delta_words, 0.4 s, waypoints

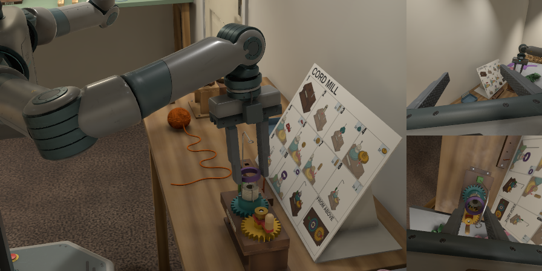R 80 553 906, 8 99 -6, 94 -6 33, 46. L -144 257 1592, 81 7 -58, -57 -12 -81, 128. Base. Camera 727, -1 46 89, 100 2 0

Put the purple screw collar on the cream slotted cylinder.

R away 2 tipnear 2 ccw 10 tipright 2 close 8 L right 0 tipaway 0 B500500500
